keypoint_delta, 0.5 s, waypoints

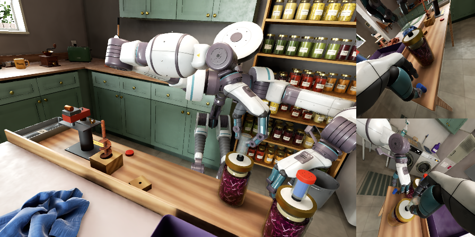R 230 279 505, 2 100 -2, 64 -2 -77, 24, tips 22 35 154, 30 80 154, 5 78 154. L 375 451 463, -2 100 0, 97 2 26, 36, tips 21 -30 153, 30 -86 155, 6 -86 155. Camera 532, 3 41 91, 100 -7 0

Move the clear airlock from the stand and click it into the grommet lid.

R501503498509500489492501511t500517495i499492498m501491497 L500499500504501501495501498t500500500i500500499m500500499
